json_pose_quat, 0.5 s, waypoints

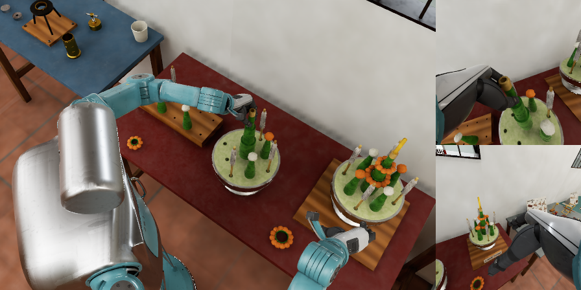R 573 -236 552, 17 55 -82, 96 -29 0, 96, tips 15 -12 123, 21 106 124, 4 106 125. L 535 231 383, 27 -29 -92, -75 -67 -1, 3, tips 20 -34 124, 21 -64 127, 5 -40 64. Camera 165 -466 1533, 18 48 -86, 94 -33 1
{"right": {"position": [0.573, -0.236, 0.552], "rotation": [0.182, -0.765, -0.568, -0.243], "gripper": 0.096, "thumb": [0.015, -0.012, 0.123], "index": [0.021, 0.106, 0.124], "middle": [0.004, 0.106, 0.125]}, "left": {"position": [0.535, 0.231, 0.383], "rotation": [0.080, 0.894, -0.401, 0.185], "gripper": 0.003, "thumb": [0.020, -0.034, 0.124], "index": [0.021, -0.064, 0.127], "middle": [0.005, -0.040, 0.064]}}

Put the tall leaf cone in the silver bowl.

{"right": {"position": [0.573, -0.237, 0.552]}, "left": {"position": [0.531, 0.223, 0.376], "rotation": [0.060, 0.893, -0.405, 0.187], "gripper": 0.000, "thumb": [0.021, -0.047, 0.120], "index": [0.021, -0.053, 0.123]}}
